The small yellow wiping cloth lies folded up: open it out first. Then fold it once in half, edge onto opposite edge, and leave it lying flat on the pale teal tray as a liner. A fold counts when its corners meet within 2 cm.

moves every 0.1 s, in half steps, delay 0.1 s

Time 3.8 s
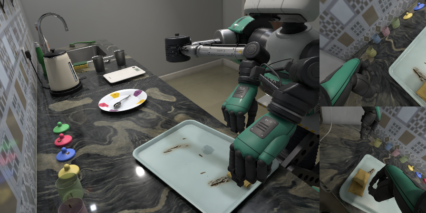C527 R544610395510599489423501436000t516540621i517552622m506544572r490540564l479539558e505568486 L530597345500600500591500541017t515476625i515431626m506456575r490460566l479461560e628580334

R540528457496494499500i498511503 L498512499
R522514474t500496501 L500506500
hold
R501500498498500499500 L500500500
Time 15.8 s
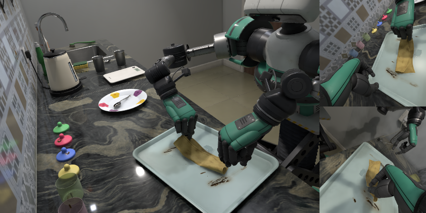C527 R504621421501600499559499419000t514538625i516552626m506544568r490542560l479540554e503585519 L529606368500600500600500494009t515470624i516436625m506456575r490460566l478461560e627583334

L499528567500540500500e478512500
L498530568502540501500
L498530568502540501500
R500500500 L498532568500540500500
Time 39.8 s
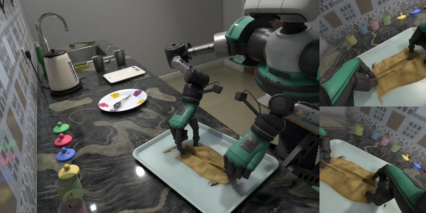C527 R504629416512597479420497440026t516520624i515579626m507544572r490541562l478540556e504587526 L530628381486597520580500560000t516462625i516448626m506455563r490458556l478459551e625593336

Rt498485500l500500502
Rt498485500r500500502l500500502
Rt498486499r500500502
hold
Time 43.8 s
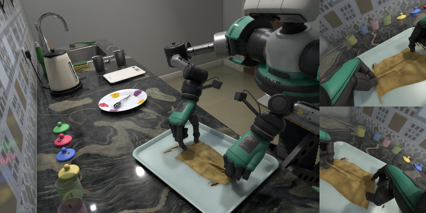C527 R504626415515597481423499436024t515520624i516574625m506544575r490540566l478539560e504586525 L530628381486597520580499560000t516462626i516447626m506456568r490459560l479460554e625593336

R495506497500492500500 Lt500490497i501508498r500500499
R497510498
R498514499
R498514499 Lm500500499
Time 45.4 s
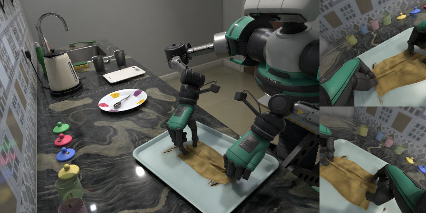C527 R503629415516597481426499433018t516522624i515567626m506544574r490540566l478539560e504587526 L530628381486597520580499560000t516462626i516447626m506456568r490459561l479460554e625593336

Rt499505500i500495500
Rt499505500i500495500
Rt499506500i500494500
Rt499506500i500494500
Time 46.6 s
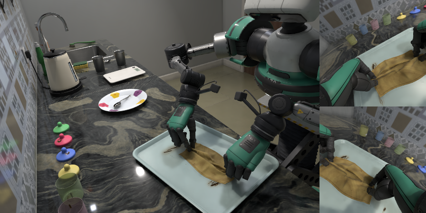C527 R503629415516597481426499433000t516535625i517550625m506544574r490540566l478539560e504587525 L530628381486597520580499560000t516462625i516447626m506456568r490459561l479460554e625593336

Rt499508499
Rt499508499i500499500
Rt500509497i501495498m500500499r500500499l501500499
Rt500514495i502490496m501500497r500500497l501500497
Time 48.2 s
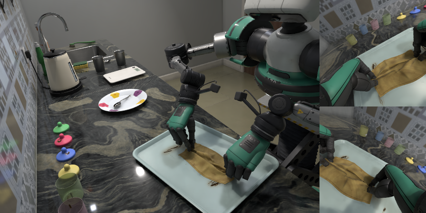C527 R503629415516597481426499433000t516536626i517549625m506544563r490541557l478541552e504587526 L530628381486597520580499560000t516462626i516447626m506456568r490459561l479460554e625593336

Rl500501499
Rr499501499
hold
hold
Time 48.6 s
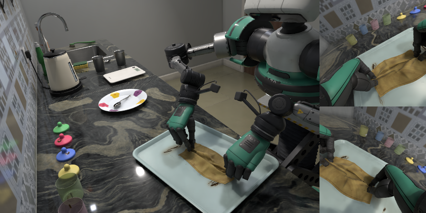C527 R503629415516597481426499433000t516536626i517549625m506545563r490542556l478542551e504587526 L530628381486597520580499560000t516462626i516447626m506456568r490459561l479460554e625593336

Rr500501500
hold
R500508500
hold
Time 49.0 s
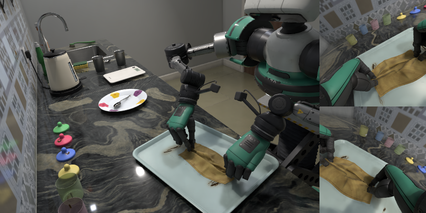C527 R503629415516597481426499433000t516536626i517549625m506545563r490543556l478542551e504587526 L530628381486597520580499560000t516462626i516447626m506456568r490459561l479460554e625593336

hold
R499496502505502496500 L498484499503498495500
R497482501508506491500 L499470497508498491500
R496468499512508486500 L498462496512496486500
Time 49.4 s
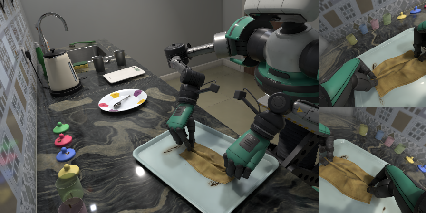C527 R503629415517597483425502434000t516536626i517549625m506545563r490543556l478542551e504587525 L530626381488597521579497561000t516462626i516447626m506456568r490459561l479460554e624593336

R496464502517508482500t500514496i502492497m500500501l501500501 L501466498514496483500
R497468505521506475500t500512497i501494498m500499502r500499502l501499502 L501472503518498476500
R498476506524502470500m500499503r500499503 L499478504521500471500
R499482504525500469500m500499503r500499503l501499502e492478461 L498482506524500468500
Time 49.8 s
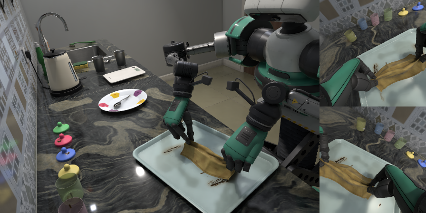C527 R503622416531595494423521439000t516536626i517550625m506544564r490543557l478541552e503583520 L530620382501595532576479561000t516462626i516447626m506456568r490459561l479460554e619593336

R499484504527498470500m500500503r500499502l500499502 L500486507525500469500
R498484506527498470500 L500486507525500469500
R498484506525500469500t500511497 L500486507525500469500
R498486506525500469500 L500486507525500469500
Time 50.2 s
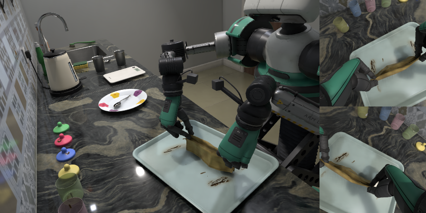C527 R504618418551585511432548445000t516537626i517551625m506544567r490541560l478540554e501579512 L531616384521585548568452555000t516462625i516447626m506456568r490459561l479460554e610595337

R498488506525500469500 L500488507524500468500e466490504
R498488506524498470500 L500488507524500468500e474476500
R500488507526498472500 L503488507523498469500e477470499
R501488506526498472500 L503488507524498470500e478476500
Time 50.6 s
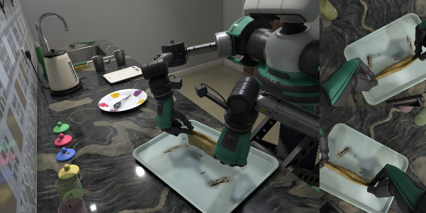C527 R504615420568569525445571455000t516537626i517551625m506544568r490541560l478540554e501578502 L532613386538568562555429544000t516462625i516447626m506456568r490459561l479460554e602593338

R501490506523500472500 L501490506523500472500e479482503
R501492506517500478500 L501492506517500478500e482486502
R499494504513500484500e504490476 L501494506513500484500e487490501
hold
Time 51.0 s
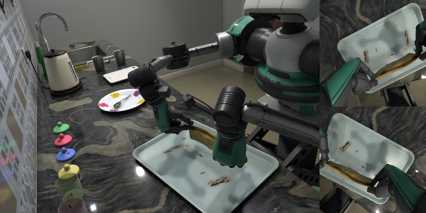C527 R505613421580550534461586467000t516537626i517551625m506544568r490541560l478540554e503577493 L533610388549550572540414533000t515462625i516447626m506456568r490459561l479460554e597588338

R500496500504500498500
hold
hold
hold
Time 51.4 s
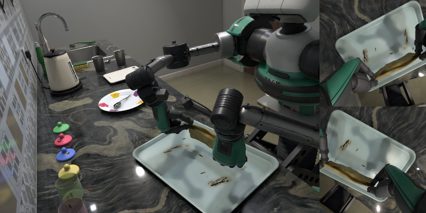C527 R505612421580548535462587469000t516537626i517551625m506544568r490541560l478540554e503576492 L533610388549549572539413532000t515462625i516447626m506456568r490459561l479460554e597588338

hold
hold
hold
hold
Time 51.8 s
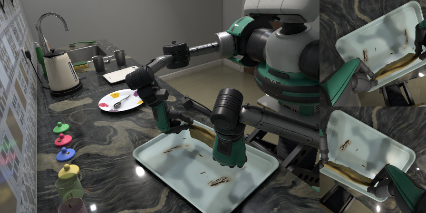C527 R505612421580548535461587469000t516537626i517551625m506544568r490541560l478540554e503576492 L533610388549549572539414532000t515462625i516447626m506456568r490459561l479460554e597588338

hold
hold
hold
hold
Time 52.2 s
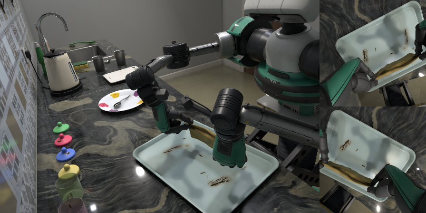C527 R505612421580548535461587469000t516537626i517551625m506544568r490541560l478540554e503576492 L533610388549549572539414532000t515462625i516447626m506456568r490459561l479460554e597588338

hold
hold
hold
hold
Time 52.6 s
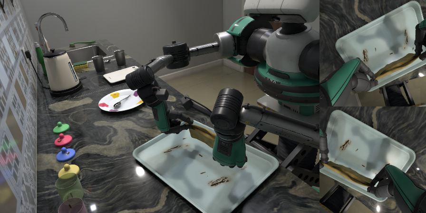C527 R505612421580548535461587469000t516537626i517551625m506544568r490541560l478540554e503576492 L533610388549549572539414532000t515462625i516447626m506456568r490459561l479460554e597588338

hold
hold
hold
hold
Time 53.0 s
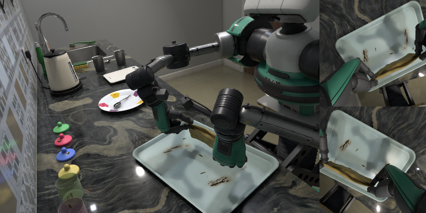C527 R505612421580548535461587469000t516537626i517551625m506544568r490541560l478540554e503576492 L533610388549549572539414532000t515462625i516447626m506456568r490459561l479460554e597588338

R498518499501500498500e501498496 L497516498502500497500
R493534493502500497500e503498488 L493534493
R479542484500500500500e506500480 L482542483500500500500
R469538475493500507500 L470540476494500506500
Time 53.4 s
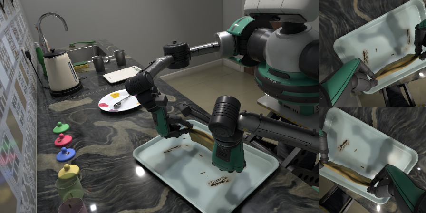C527 R503618420581547535462587469000t516537626i517551625m506544568r490541560l478540554e503576489 L531616386550547573538413531000t515462625i516447626m506456568r490459561l479460554e597590339

R463532469488500514500 L462534470488500514500
R463528469485500519500 L460528469485500519500
R465524470483500522500t500512496i501492497 L465524470481498521500t500490497i501508497
R470522473481500521500t500513496i501491497 L469522475481498521500t500489497i501509497r500500499
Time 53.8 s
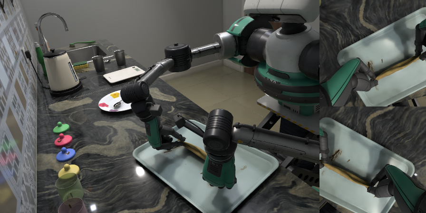C527 R496624414575558532454581462000t516537626i517551625m506544568r490541560l478540554e504577486 L524622380545557569546419537000t515462625i516447626m506456568r490459561l479460554e595591340

R474518478483500518500t500514496i502490497m500500499r500501499l501501499 L475518479485500519500t500488497i502510497m500500499r500500498l500500499
R479516484490500512500i502490496m500500498r500501498 L482516483490500512500t500492498i501507498
R489508491t500512497i501492497 L489510491r499500500
Rt500510497i501492497m500500499r500499500 L495504497498500503500m500500501r500500501l500500501
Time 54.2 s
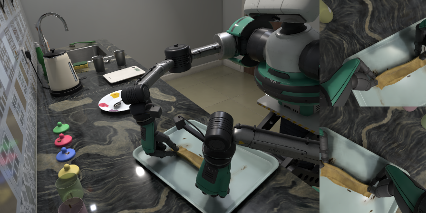C527 R490628409569568526446571455000t516538626i517552626m506544566r490542559l479541553e504578486 L519626376538568563554429545000t515461626i516447626m506456567r490459559l478460554e596591339

R500500500499500502500m500500501r500499501l500500501
Rm500500502
Rr500500501 L502498501
hold
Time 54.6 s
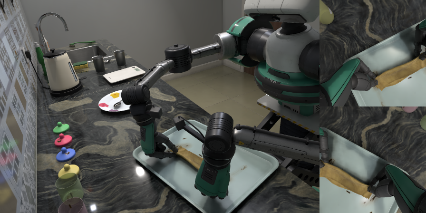C527 R490628409568569526446571455000t515538626i517552626m506544567r490541560l478541554e504578486 L518626376537569562555429545000t515461626i516447626m506456568r490459560l478460555e596591339

Ll501500500
R502498501t500508498i501493498m500500501r500500501l501499501 L502498501t500493497i501506498m500500501r500500501l501500501
R503496502t500502498i500499499m500499503r500500502l501499502 L503496502t500498498i500500499m500500503r500500502l500500502
R503494502t500496499i499507500m500500505r500501503l500499504 L503494502t499504499i499494500m500500505r500501505
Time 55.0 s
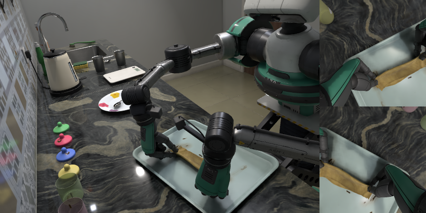C527 R490628409568569526446571455000t515538626i517552626m506544568r490541560l479540555e504578486 L518626376537569562555429545000t515462626i516448626m506456568r490459561l479460555e596591339

R503494502t500495499i499510500m500500506r500501503l500499504 L502494504t500505499i499490500m500500505r500501505l500500502
R502494501t500495499i499511499m500500504r500500502 Lt500505499i499488499r500501503
R498494499i500506500r500500502 L498496499i499493499l500500502
R490492493i500502500r500499501 L491492492i500497500r500500501
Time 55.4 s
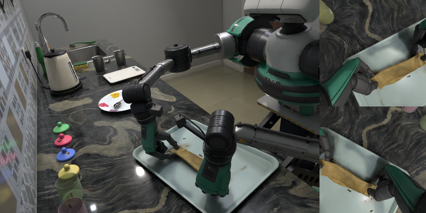C527 R491627410568569526446571455004t515533624i516561625m506544574r490542564l479539559e504578487 L519625376537569562555429545004t515467624i516439625m506456574r490460566l478460557e596591339

R481490485r500499501 L482488483
R474476488497500505500 L485476476497500505500l501501501
R471454505491500511500r500499501 L499454468491500511500
R468430527485500519500e484462557 L519430464485500519500
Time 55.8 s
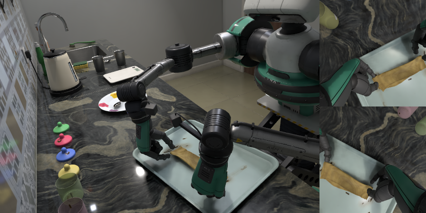C527 R486624407567570524444569454006t515532624i516562625m506544575r490541565l479539559e505576483 L516622372536570561556431546006t515468624i516438626m506456574r490460566l478460559e594590340

R470414542480500523500e482458579 L531412463480500523500
R474418540480500523500e487464575 L534418467481500521500
R479438532485500516500 L528436473486500517500
R488464518492500509500 L517466482492500512500
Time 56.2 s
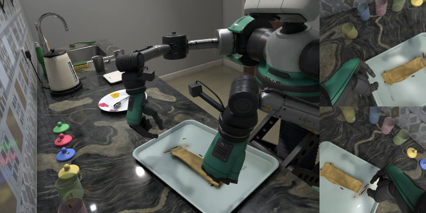C527 R480608414555582515435553446006t515532624i516562625m506544575r490540566l479539559e502569497 L521606365525582552565447554006t515468624i516438626m506456574r490460566l479461559e603583336

R493484507 L505484492
hold
R500500500500500500500
hold
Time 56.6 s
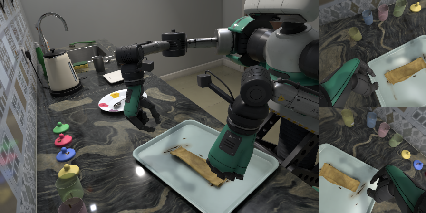C527 R478605416553584513434550445006t515532624i516562625m506544575r490540566l479539559e502567501 L523603363521584550567450555006t515468624i516438626m506456574r490460566l479461559e606582335

hold
hold
hold
Rt500495502i499506502m500500504r500500501 L500500500
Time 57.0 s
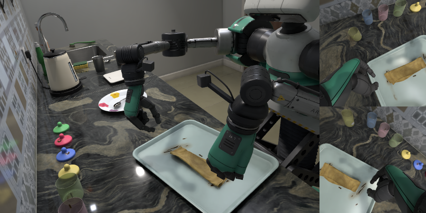C527 R479605416553584513434550445006t515532624i516562625m506544575r490540566l479539559e502567501 L523603363521584550567450555006t515468624i516438626m506456574r490460566l479461559e606582335

Rt499482503i500521503m499504521r500498512l501499504
Rt500468501i502533501m497525542r498509538l501501526
Rt500464498i504535497m497548543r497539553l497524546
R500498500t501473496i505523496m499556527r496564541l492558539
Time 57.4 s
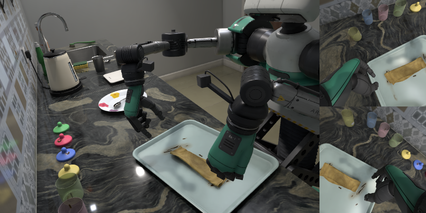C527 R479605416553584513434550445049t515508627i516589628m504556609r489541593l480537576e502567501 L523603363521584550567450555006t515468624i516438626m506456574r490460566l479461559e606582335

Rm501534508r499550517l492559517
Rm501519501r501529501l497537499
Rm500508500r501512498l500514495
Rt500499500m500505500l501506497
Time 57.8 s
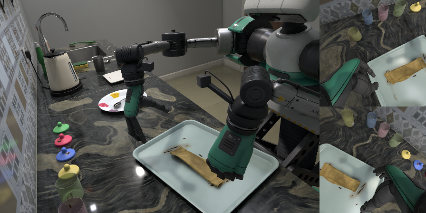C527 R479605416553584513434550445096t515488623i521605624m504604626r488602623l472598605e502567501 L523603363521584550567450555006t515468624i516438626m506456574r490460566l479461559e606582335

Rl500505497
R503500499l500503499
R516504498499500504500
R534508496499498509500
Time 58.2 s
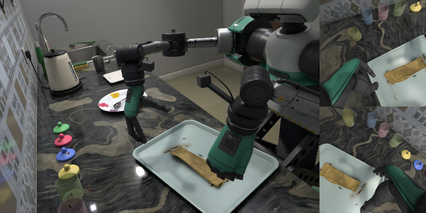C527 R479605416553584512433550445096t515488623i521606624m504606626r488606622l472604602e502567501 L523603363521584550567450555006t515468624i516438626m506456574r490460566l479461559e606582335

R559514491497498515500
R581520486496496521500l500501500
R595526486495494526500e499496523
R601528485495494526500e501492510
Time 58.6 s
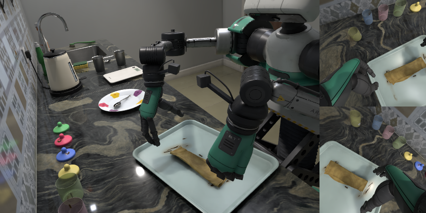C527 R491609413541590512429540442096t515488623i521606624m504606626r488606622l472604602e502568505 L523603363522584550567450555006t515468624i516438626m506456574r490460566l479461559e606582335

R594532485495496523500e501494498
R582536485495496518500
R552540491498496511500
R521538497499498504500 L500500500
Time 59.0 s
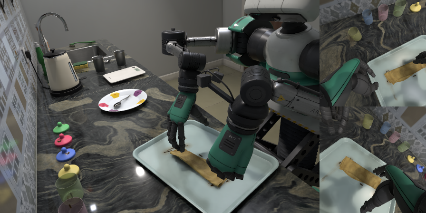C527 R510617410526596510426526438096t515488623i521606624m504606626r488606622l472603603e502567505 L523603363521584550567450555006t515468624i516438626m506456574r490460566l479461559e606582335

R502534501
R499526502
R500522500
R500520500
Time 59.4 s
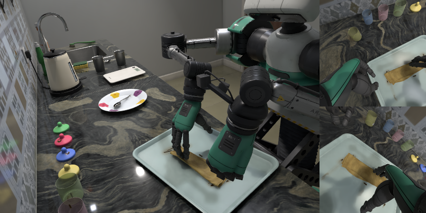C527 R510623410525596510426526438096t515488623i521606624m504606626r488606622l472603603e501570505 L523603363522584550567450555006t515468624i516438626m506456574r490460566l479461559e606582335

R500512500
hold
hold
R500482500
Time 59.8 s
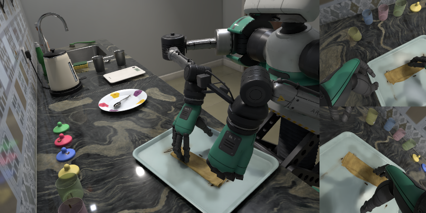C527 R510625410525596510426526438096t515488623i521606624m504606626r488606622l472603603e501571505 L523603363521584550567450555006t515468624i516438626m506456574r490460566l479461559e606582335

R499464502
R495444508e502472508
R486434517e502468518
R470430538e504472538
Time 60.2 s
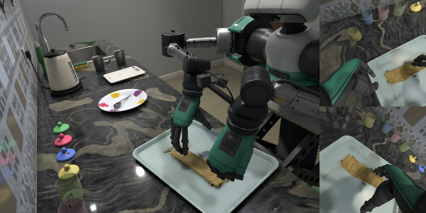C527 R509617411525596510426526438096t515488623i521606624m504606626r488606622l472603603e501568506 L523603363521584550567450555006t515468624i516438626m506456574r490460566l479461559e606582335

R456432552e505478554
R449434562
R452440559
R462454547
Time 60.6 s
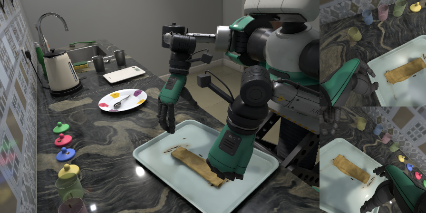C527 R500603422525596509426526438096t515488623i521606624m504606626r488606622l472603603e502563516 L523603363521584550567450555006t515468624i516438626m506456574r490460566l479461559e606582335

R475468531
R487482516
hold
hold
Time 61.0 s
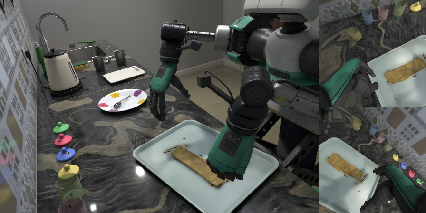C527 R496597427526596510426526438096t515488623i521606624m504606626r488606622l472603603e504562522 L523603363521584550567450555006t515468624i516438626m506456574r490460566l479461559e606582335

hold
hold
hold
hold
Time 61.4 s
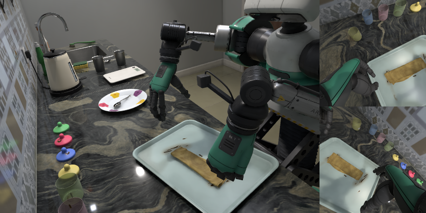C527 R495597427526596510426526438096t515488623i521606624m504606626r488606622l472603603e504562522 L523603363521584550567450555006t515468624i516438626m506456574r490460566l479461559e606582335

hold
hold
hold
hold
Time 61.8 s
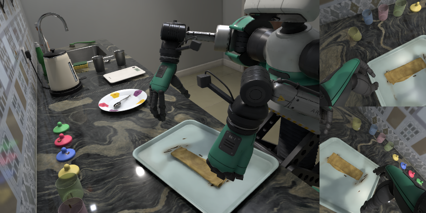C527 R496597427526596510426526438096t515488623i521606624m504606626r488606622l472603603e504562522 L523603363521584550567450555006t515468624i516438626m506456574r490460566l479461559e606582335

hold
hold
hold
hold
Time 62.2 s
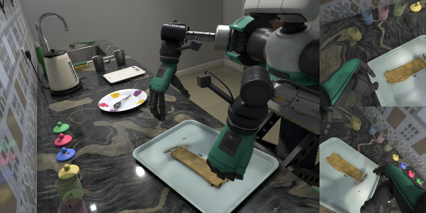C527 R496597427526596510426526438096t515488623i521606624m504606626r488606622l472603603e504562522 L523603363521584550567450555006t515468624i516438626m506456574r490460566l479461559e606582335

hold
hold
hold
hold
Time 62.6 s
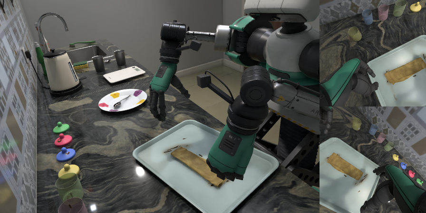C527 R496597427526596510426526438096t515488623i521606624m504606626r488606622l472603603e504562522 L523603363521584550567450555006t515468624i516438626m506456574r490460566l479461559e606582335

done
